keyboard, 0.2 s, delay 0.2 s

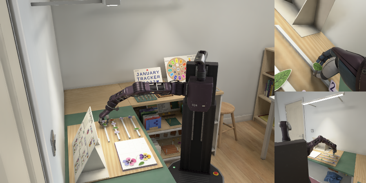R -280 976 1693, 1 100 -5, -89 -2 -45, 22, tips 13 20 105, 20 54 106, 5 55 105, -8 34 53, -18 33 48. Base. Camera 1819, -1 39 92, 100 3 0

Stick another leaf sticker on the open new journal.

> d12 r9 s19 q2 x15
